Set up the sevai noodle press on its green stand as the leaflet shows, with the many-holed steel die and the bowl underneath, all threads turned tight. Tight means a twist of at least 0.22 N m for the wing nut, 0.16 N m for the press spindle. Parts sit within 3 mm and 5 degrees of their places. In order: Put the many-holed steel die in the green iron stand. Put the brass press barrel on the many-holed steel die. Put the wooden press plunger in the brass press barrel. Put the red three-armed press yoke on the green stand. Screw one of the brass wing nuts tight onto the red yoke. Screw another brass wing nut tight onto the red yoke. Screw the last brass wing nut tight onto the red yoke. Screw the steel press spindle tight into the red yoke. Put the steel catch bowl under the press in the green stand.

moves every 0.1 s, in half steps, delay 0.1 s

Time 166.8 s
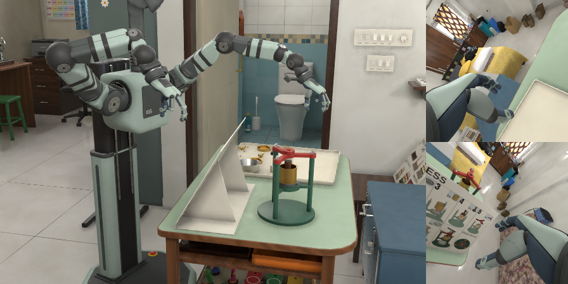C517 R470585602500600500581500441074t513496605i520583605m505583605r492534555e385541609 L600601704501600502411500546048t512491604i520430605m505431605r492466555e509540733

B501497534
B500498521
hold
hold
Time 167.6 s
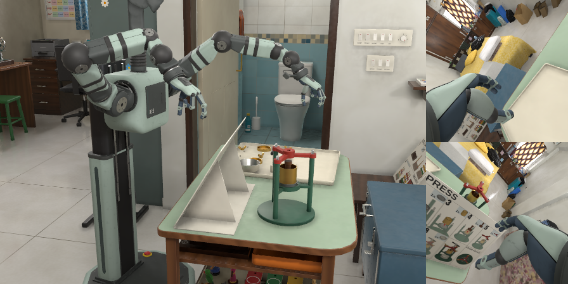C517 R482585608500600500586500450074t513496605i520583605m505583605r492534555e397541606 L600601722501600502407500537048t512491604i520430605m505431605r492466555e507540742

hold
R487508494500502500500 L495484518t500498500i500502500m500502500
R476520486500506500500 L492476540500498500500t500495500i500505500m500505500
R466532479500510500500 L486502570498496499500
R462536474500510500500 L482542590497496498500t500495500i500505500m500505500
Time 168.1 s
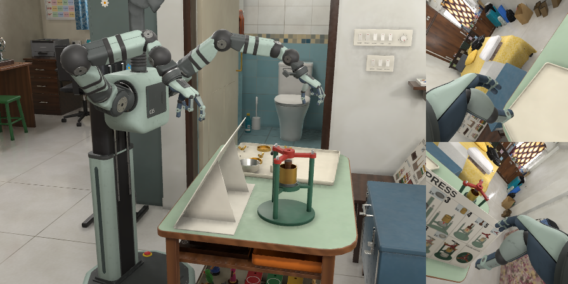C517 R480587606500600500585500448074t513496605i520583605m505583605r492534555e395543605 L600599726501600502407500536044t512489604i520432605m505433605r492466555e507538744

R465532476498510499500 L484570598497496498500t501500500i500501500m501500500
R474524482498508499500 L485580596497496498500t501493499i499504499m500503499r500500499
R486514493 L484586594497496498500t500499500i500502500m500501500r500499500
R494504498 L484588591498496496500t500497500i500502500r500499500
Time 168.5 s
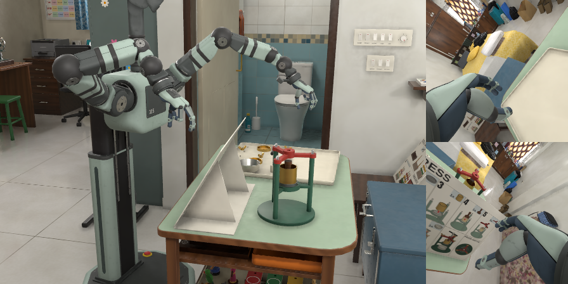C517 R473594601501600500582499442074t513496605i520583605m505583605r492534555e390550601 L597611745503600500406502534036t513485604i520437605m506436605r492466555e507537750

L485592586496498495500t500489498i500506499m500506499r500500499
L485594582497498493500t500498500i500501500m500501500r500501500
L486594577497496493500t500503500i500498500
L487592569497496493500r500500501
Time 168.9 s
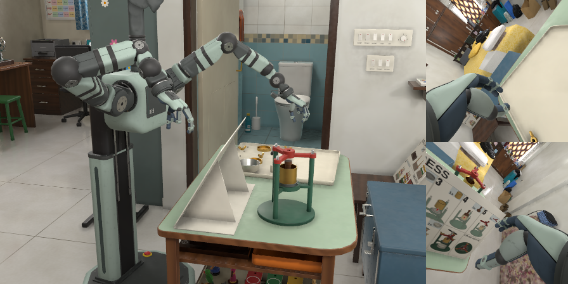C517 R473595601501600500581500442074t513496605i520583605m505583605r492534555e390551601 L594630763506600499405506532024t513477603i520441605m505441604r492466555e513544759

L490584554496498495500
L493574539
L496558524499500497500
L495544514
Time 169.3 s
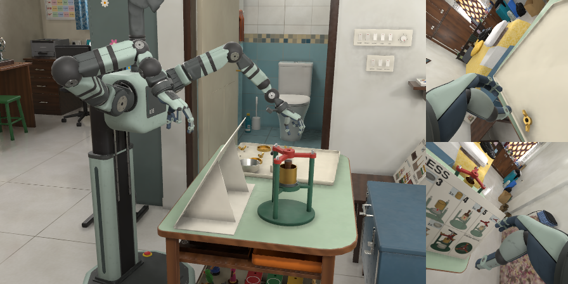C517 R473594601501600500581500442074t513496605i520583605m505583605r492534555e390550601 L592648774509600497405510530033t513483604i520438605m505438605r492466556e519555768

L498526503
L497512501
L497504501
L497502501
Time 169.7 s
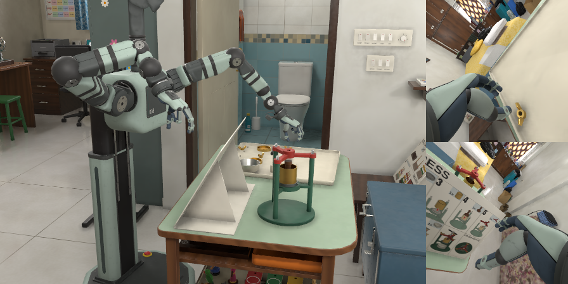C517 R473595601500600500581500442074t513496605i520583605m505583605r492534555e390550601 L592655776510599497405510530033t513484604i520438605m505438605r492466556e521560769

hold
hold
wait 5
R498500499 L500498500
hold
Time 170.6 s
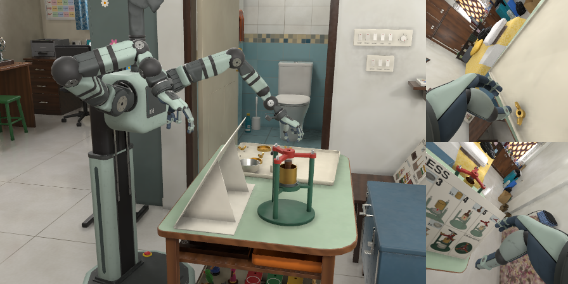C517 R473594601500600500581500442074t513496605i520583605m505583605r492534555e390550601 L592655776510599497405510530033t513484604i520438605m505438605r492466556e521560769

L500500500
hold
hold
hold
L497502501
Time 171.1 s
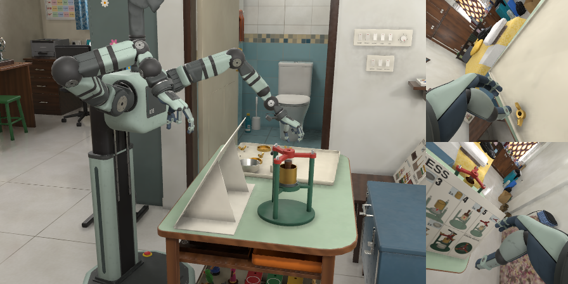C517 R473595600500600500581500442074t513496605i520583605m505583605r492534555e390550601 L592656776510599497405510530033t513484604i520438605m505438605r492466556e521560769

L497508501498498499500
L497512501
L497512501
L498510499
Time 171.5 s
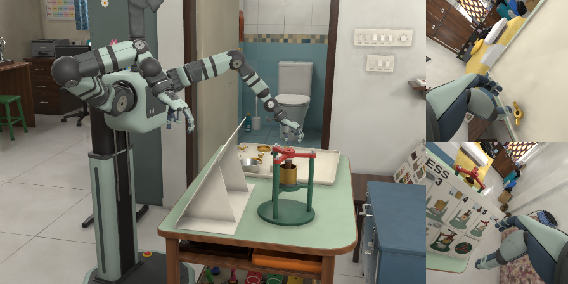C517 R473595600500600500581500442074t513496605i520583605m505583605r492534555e390551601 L592658776510599497405511529033t513484604i520438605m505438605r492466556e521562770

L498510499
L497510501
L497510501
L497508501
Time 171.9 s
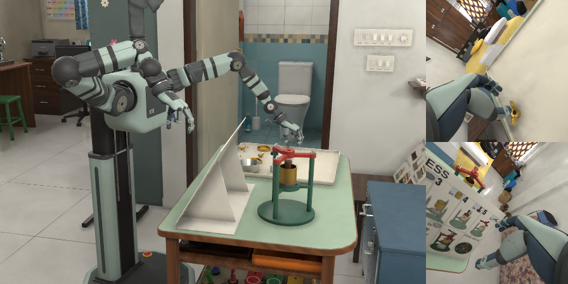C517 R473595600500600500581500442074t513496605i520583605m505583605r492534555e390551601 L592660776510599497405511529033t513484604i520438605m505438605r492466556e522563770

L497508501
L497508501
L500508500
L500506500
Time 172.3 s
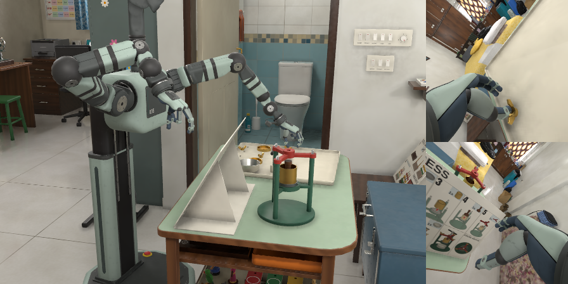C517 R473595600500600500581500442074t513496605i520583605m505583605r492534555e390551601 L592662776510599497405511529033t513484604i520438605m505438605r492466556e522565770

L497504501
L497504501
L497504501
L497504501
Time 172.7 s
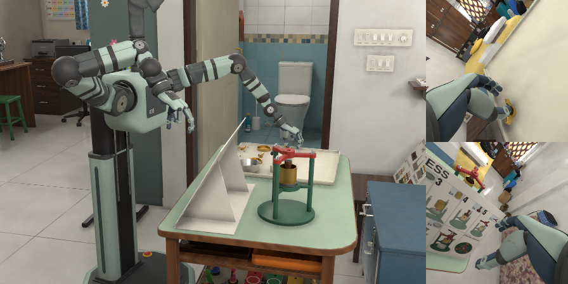C517 R473595600500600500581500442074t513496605i520583605m505583605r492534555e390550601 L592663776510599497405511529033t513483604i520438605m505438605r492466556e523566770

L497506501
L499498502t500500501
Lt500501501
hold
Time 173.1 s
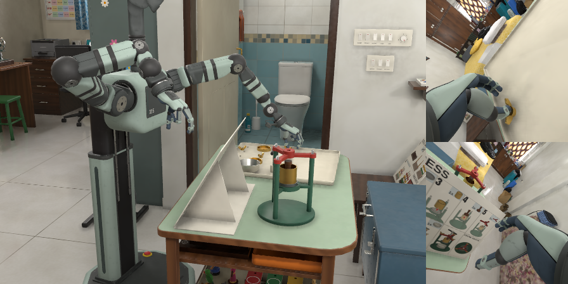C517 R473595600501600500581500442074t513496605i520583605m505583605r492534555e390550601 L592663776510599497405511529032t513483604i520438605m505438605r492466556e523567770

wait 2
Lt499501500
L495500497
L488500489
L482500480
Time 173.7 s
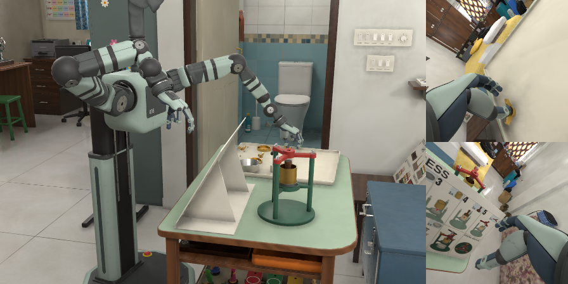C517 R473595600500600500581500442074t513496605i520583605m505583605r492534555e390550601 L591663775510599497405511529032t512483604i520438605m505438605r492466556e523566770

L480500476
L479500474
L478500475t501502500
L480502479t502502500
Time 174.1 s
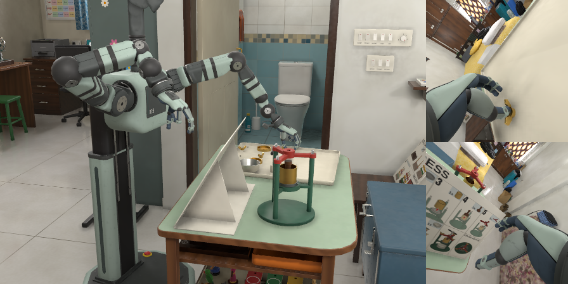C517 R473595600501600500581500442074t513496605i520583605m505583605r492534555e390550601 L588663771510599497405511529032t511483604i520438605m505438605r492466556e522564767

L489502488
hold
Lt503502501
hold
hold
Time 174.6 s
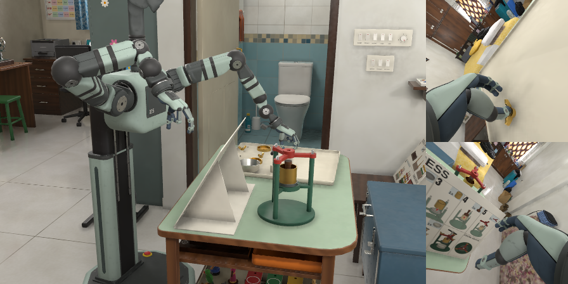C517 R473595600501600500581500442074t513496605i520583605m505583605r492534555e390550601 L586663768510599497405511529033t512484605i520438605m505438605r492466556e522562765

hold
L494472501500496500500
L492446502500488500500
L491448503501464503500t501500500
L488470504502442508500t499499499
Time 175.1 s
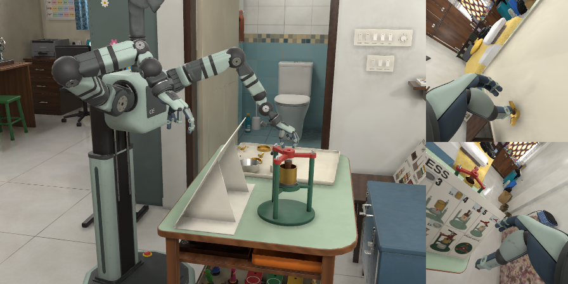C517 R473595600500600500581500442074t513496605i520583605m505583605r492534555e390550601 L585658768510599497404511526034t514485605i520438605m505438605r492466556e520557764

L489486502502430508500
L491492503502426508500
L491496503500426507500
L491496503500428507500
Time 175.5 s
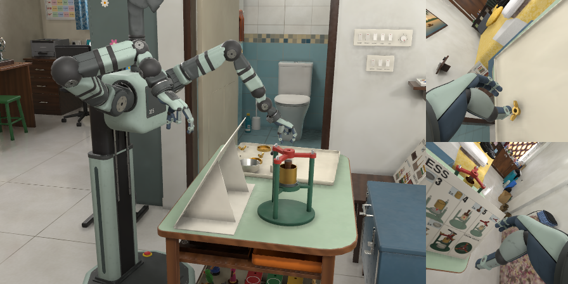C517 R473595600501600500581500442074t513496605i520583605m505583605r492534555e390550601 L583654769505600501402505481033t513484604i520438605m505438605r492466556e517550753

L491500506498436506500
L492502504498446506500
L492514504498464503500
L491522503499480502500
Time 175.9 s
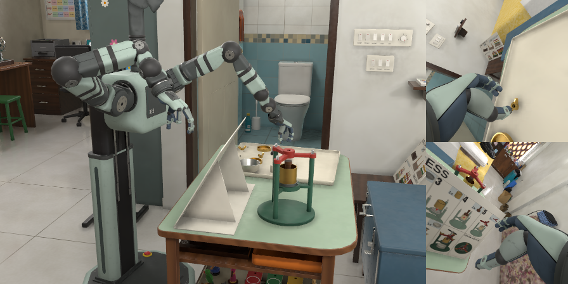C517 R473595600501600500581500442074t513496605i520583605m505583605r492534555e390550601 L581654770501600500421501439033t513484604i520438605m505438605r492466556e516551746

L493520503
L497512501
L499506502
L499504502
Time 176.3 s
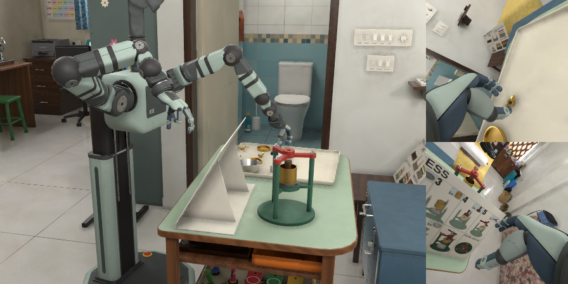C517 R473595600500600500581500442074t513496605i520583605m505583605r492534555e390551601 L580658770500600500427500432033t513484604i520438605m505438605r492466556e517555745

hold
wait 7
L498500503
hold
hold
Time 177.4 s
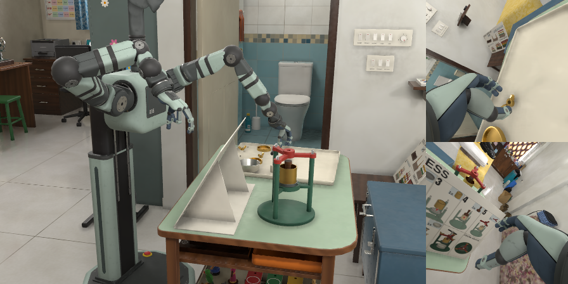C517 R473595600501600500581500442074t513496605i520583605m505583605r492534555e390551601 L580659770500600500426500432033t513484604i520438605m505438605r492466556e518555745

hold
L499500502
L497506501
L496510502
L496512502
L498510503
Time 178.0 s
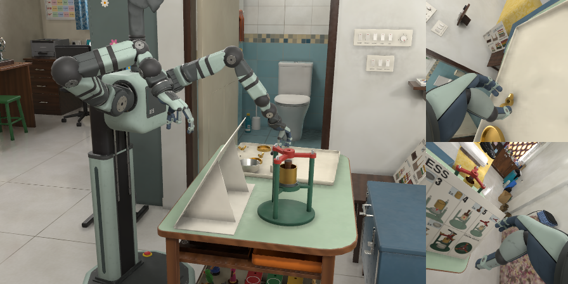C517 R473595600501600500581500442074t513496605i520583605m505583605r492534555e390551601 L580660770500600500426500432033t513484604i520438605m505438605r492466556e518556745

L499510502
L499510502
L497512501
L497512501
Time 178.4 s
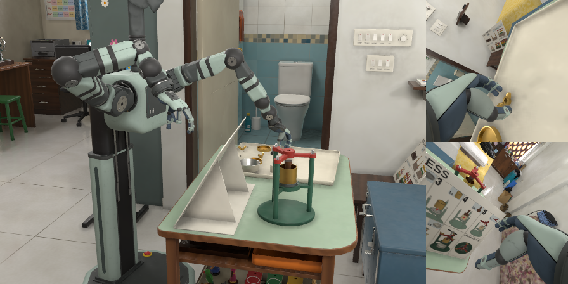C517 R473595600501600500581500442074t513496605i520583605m505583605r492534555e390551601 L580662770500600500426500432033t513484604i520438605m505438605r492466556e519558745

L499510502
L499508502
L499506502
L499506502
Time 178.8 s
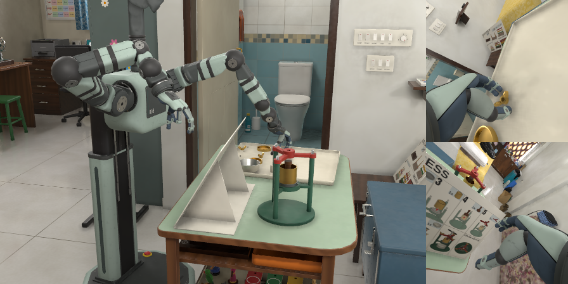C517 R473595600500600500581500442074t513496605i520583605m505583605r492534555e390551601 L580665770500600500426500432033t513484604i520438605m505438605r492466556e519560745

L499506502
L497506501
L497498501
Li500500501m500499501
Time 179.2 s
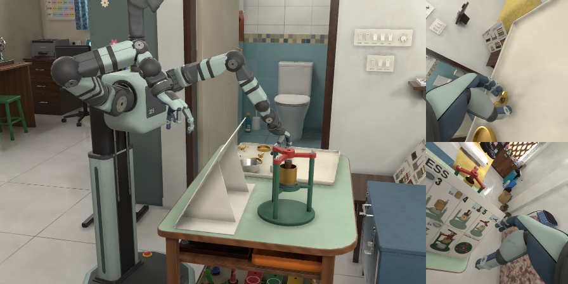C517 R473595600501600500581500442074t513496605i520583605m505583605r492534555e390550601 L580665770500600500426500432033t513484604i520438605m505438605r492466556e520561745

hold
L499500502
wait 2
Lt499499501i500504500m500503500
L499502502t499496501i500507500m500506500
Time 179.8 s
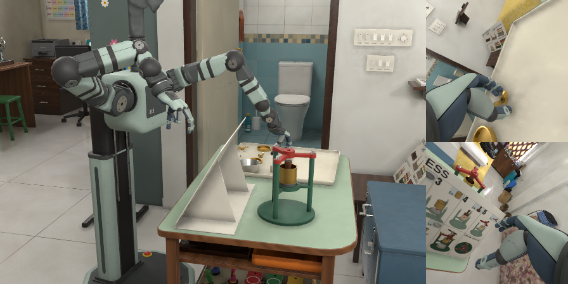C517 R473595600501600500581500442074t513496605i520583605m505583605r492534555e390551601 L580665770500600500426500432033t513484604i520438606m505438606r492466556e520560745

Lt500495500
L497502501t500494500i500508500m500506500
Lt500494500i500508500m500506500
Lt500495500i500508499m500506500
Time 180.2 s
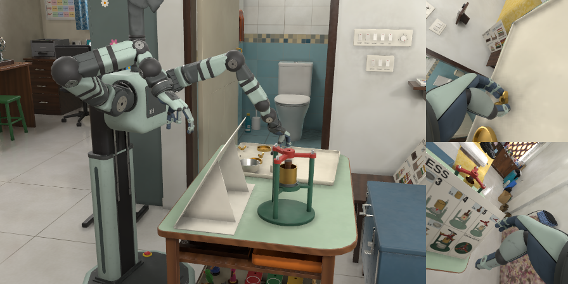C517 R473595600501600500581500442074t513496605i520583605m505583605r492534555e390550601 L580665770500600500426500432021t513478605i520444606m505445606r492466556e520560745

Lt500495500i500509499m500506500
Lt500494499i500508499m500506499
Lt500499500i499502500m500506500
Lt500496499i499503499m500502499
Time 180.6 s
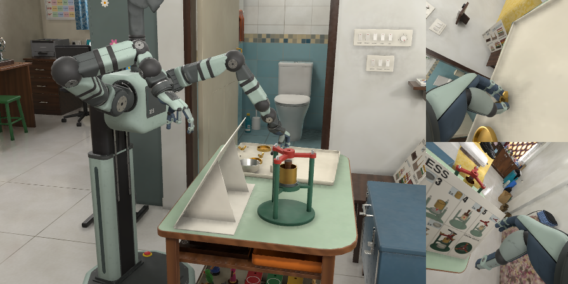C517 R473595600501600500581500442074t513496605i520583605m505583605r492534555e390550601 L580665770500600500426500432011t512475605i521452606m505451606r492466556e520560745

Lt501489497i498506498m500503498r500500498
Lt502484495i498508497m500505497
Lt502483495i498509497m499506497r500500497
Li498510496m499507497
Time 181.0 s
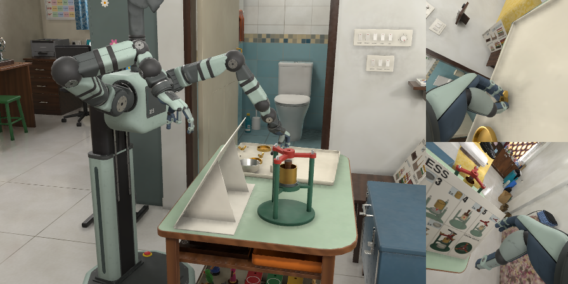C517 R473595600501600500581500442074t513496605i520583605m505583605r492534555e390550601 L580665770500600500426500432009t512474605i520451606m506452605r492466554e520560745

Lr500500498
Lm500506497r500500498
L497498501r500500498
L497474501
